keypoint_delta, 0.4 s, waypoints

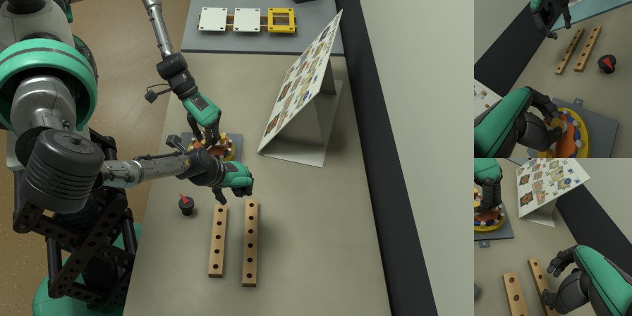R -13 922 774, 2 100 2, 79 -3 61, 30, tips 15 24 124, 23 69 125, 6 70 125, -10 40 66, -22 39 60. L -91 968 1008, 3 100 -1, -78 3 63, 12, tips 15 -34 124, 23 -61 125, 6 -61 124, -10 -41 58, -21 -40 53. Base. Camera 1051, 0 72 70, 100 0 0

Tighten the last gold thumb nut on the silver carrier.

R500500499504500503496501498t500500500i500500500m500499500r500500500l501501500 L501498502500501503497500487t500502500i500499500m501500500r500500501l500500501 B500500500
